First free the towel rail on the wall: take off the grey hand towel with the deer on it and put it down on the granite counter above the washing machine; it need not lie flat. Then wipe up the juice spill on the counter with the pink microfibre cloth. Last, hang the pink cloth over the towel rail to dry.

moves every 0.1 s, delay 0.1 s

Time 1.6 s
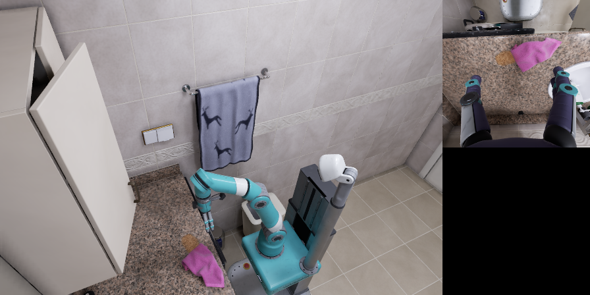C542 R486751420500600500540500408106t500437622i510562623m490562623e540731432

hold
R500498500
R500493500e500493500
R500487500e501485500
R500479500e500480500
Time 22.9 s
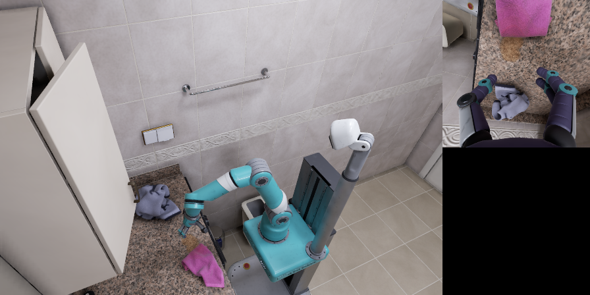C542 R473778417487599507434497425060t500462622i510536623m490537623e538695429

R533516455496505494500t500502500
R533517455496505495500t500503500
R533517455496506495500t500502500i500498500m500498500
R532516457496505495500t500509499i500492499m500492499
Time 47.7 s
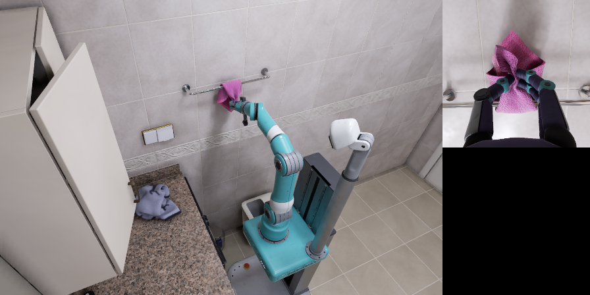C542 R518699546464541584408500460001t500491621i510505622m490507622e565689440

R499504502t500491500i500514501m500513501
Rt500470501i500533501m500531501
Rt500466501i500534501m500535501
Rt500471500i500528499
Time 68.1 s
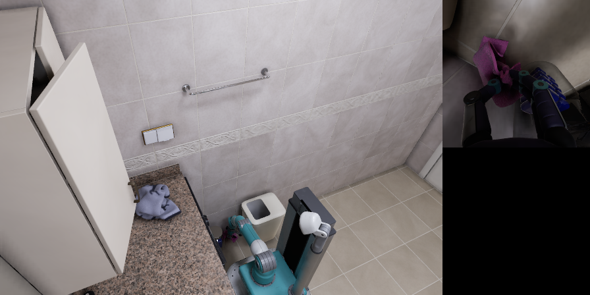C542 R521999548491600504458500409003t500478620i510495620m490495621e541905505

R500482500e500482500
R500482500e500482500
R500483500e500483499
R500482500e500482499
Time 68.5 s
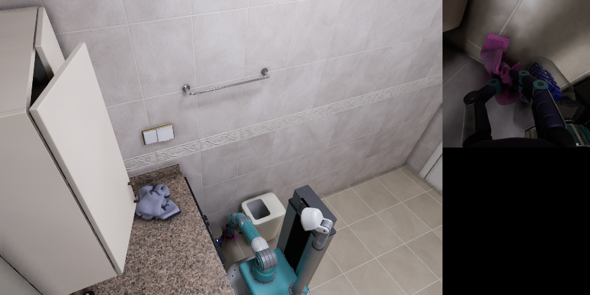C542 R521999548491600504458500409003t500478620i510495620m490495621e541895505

R500481500e500481499
R500480500e500480500
R500480500e500479500
R500481500e500481500
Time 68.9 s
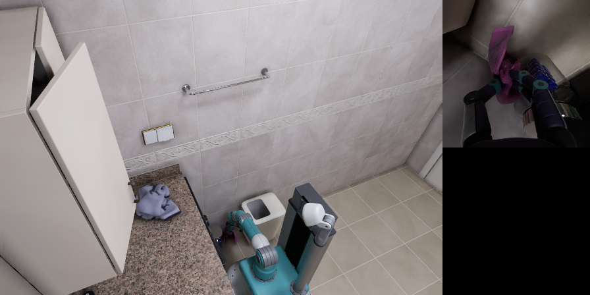C542 R521993548491600504458500409003t500478620i510495620m490495621e541887505

R500481500e500481500
R500482500e500482500
R500482500e500482500
R500481500e500481500
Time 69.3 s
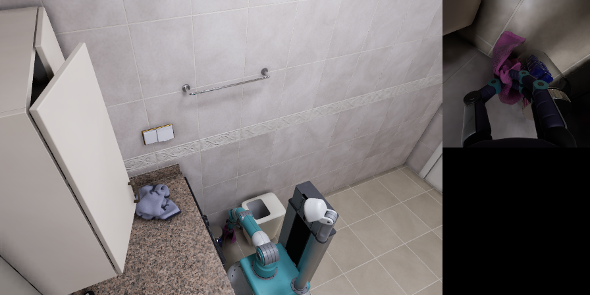C542 R521986548491600504458500409003t500478620i510495620m490495621e541880505

R500480500e500480500
R500481500e500481500
R500481500e500481500
R500482500e500482500
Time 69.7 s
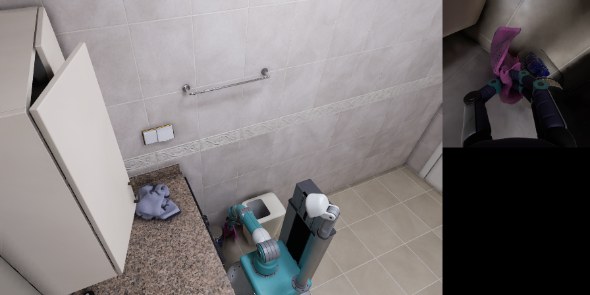C542 R521978548491600504458500409003t500478620i510495620m490495621e541872505

R500482500e500483500
R500482500e500482499
R500480500e500480500
R500480500e500479500
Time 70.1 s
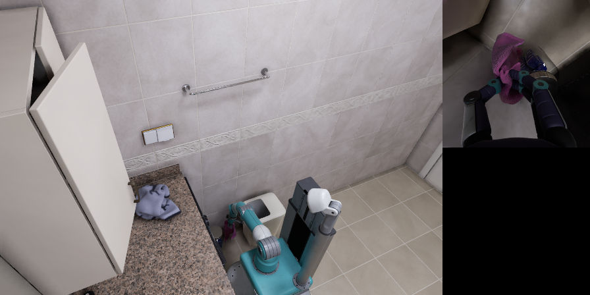C542 R521971548491600504458500409003t500478620i510495620m490495621e541866505

R500480500e500479500
R500480500e500480500
R500480500e500481500
R500480500e500480500
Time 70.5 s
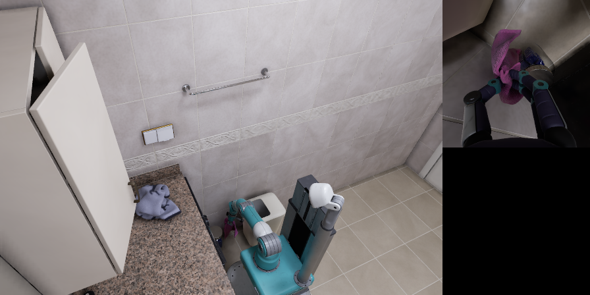C542 R521963548491600504458500409003t500478620i510495620m490495621e541858505

R500481500e500480500
R500481500e500481500
R500481500e500481500
R500481500e500482500
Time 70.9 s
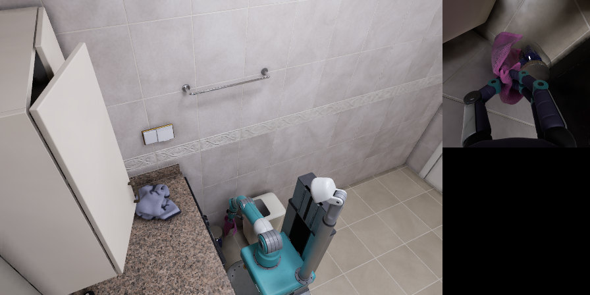C542 R521954548491600504458500409003t500478620i510495620m490495621e541848505

R500481500e500480500
R500482500e500481500
R500484500e500484499
R500482500e500482499
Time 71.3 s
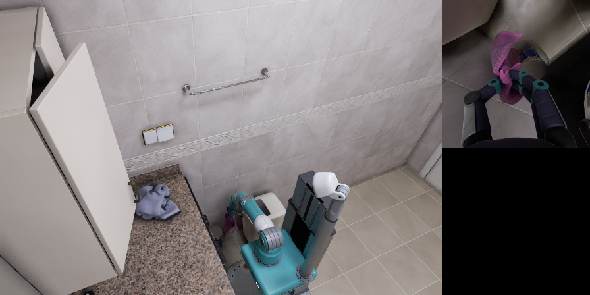C542 R521947548491600504458500409003t500478620i510495620m490495621e541841505

R500480500e500480500
R500480500e500480500
R500481500e500481500
R500482500e500483499
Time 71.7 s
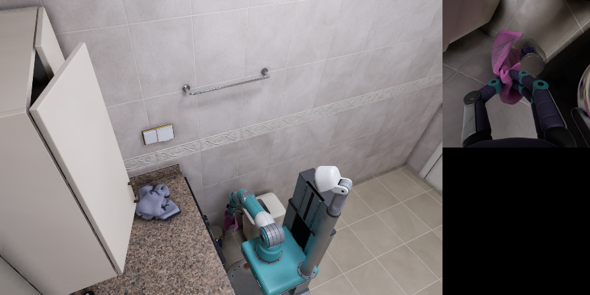C542 R521939548491600504458500409003t500478620i510495620m490495621e541835505

R500485500e501486498
R500488500e501490498
R500492500e501493499
R500495500e500496500
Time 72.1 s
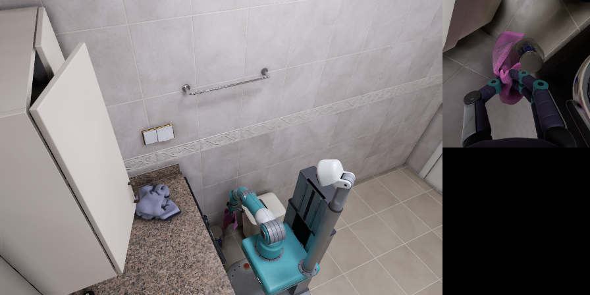C542 R521934548491600504458500409003t500478620i510495620m490495621e541828504

hold
hold
hold
hold
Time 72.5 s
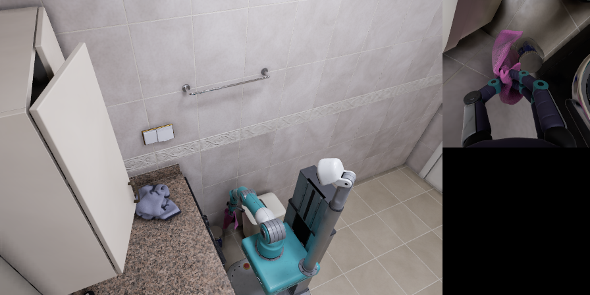C542 R521933548491600504458500409003t500478620i510495620m490495621e541828504

hold
hold
hold
R500498500
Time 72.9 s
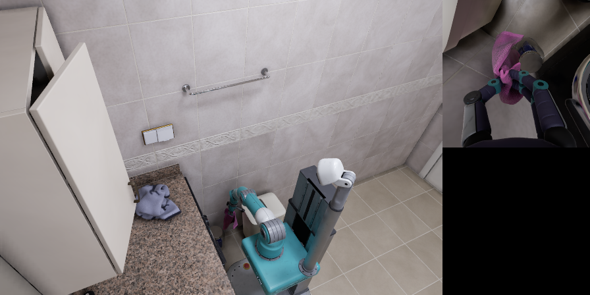C542 R521933548491600504458500409003t500478620i510495620m490495621e541828504

R500495500e500494500
R500489501e500489500
R500482500e500482500
R500477500e500476501
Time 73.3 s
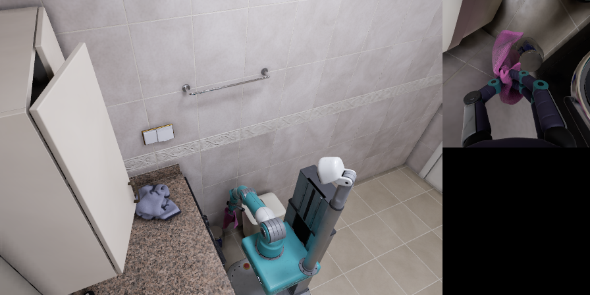C542 R521929548491600504458500409003t500478620i510495620m490495621e541824504

R500474500e500472501
R500475500e499473501
R500478500e500477501
R500481500e500480500
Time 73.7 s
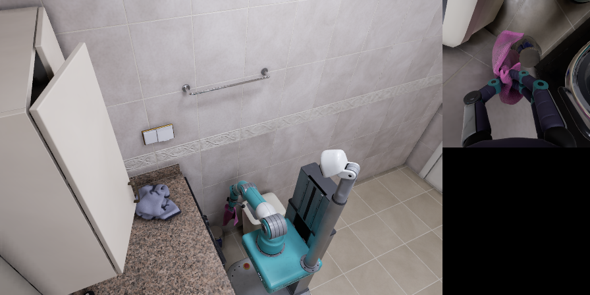C542 R521919548491600504458500409003t500478620i510495620m490495621e541813505

R500483500e500483499
R500481500e500481500
R500481500e500480500
R500482500e500482500
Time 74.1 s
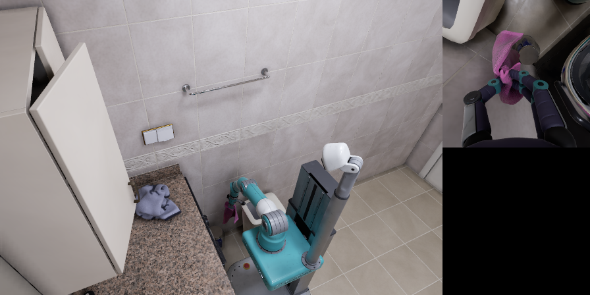C542 R521911548491600504458500409003t500478620i510495620m490495621e541805505

R500483500e500483499
R500481500e500480500
R500482500e500482500
R500482500e500482500
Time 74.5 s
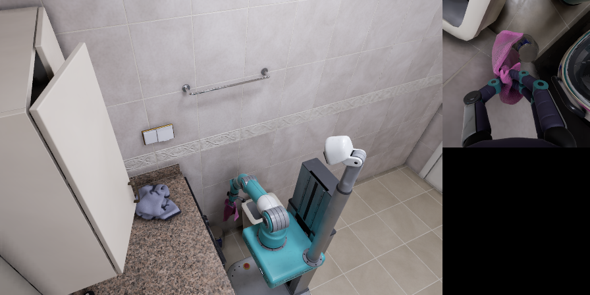C542 R521904548491600504458500409003t500478620i510495620m490495621e541798505

R500483500e500483499
R500482500e500481500
R500483500e500483500
R500483500e500483500
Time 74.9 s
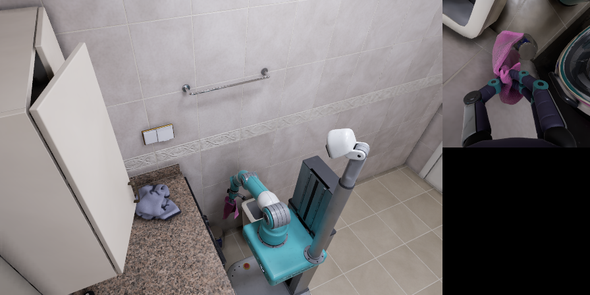C542 R521897548491600504458500409003t500478620i510495620m490495621e541791505

R500483500e500483499
R500485500e500486498
R500491500e501493497
Re501498497
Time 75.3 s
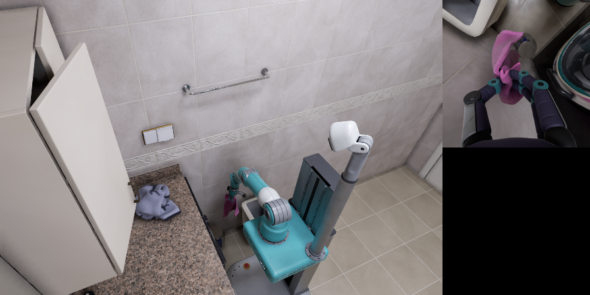C542 R521891548491600504458500409003t500478620i510495620m490495621e541786504

hold
hold
hold
hold
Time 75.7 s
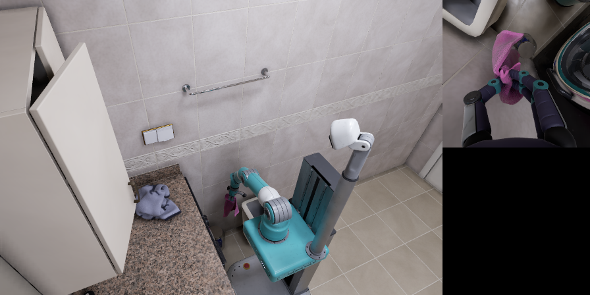C542 R521891548491600504458500409003t500478620i510495620m490495621e541786504

hold
hold
hold
hold
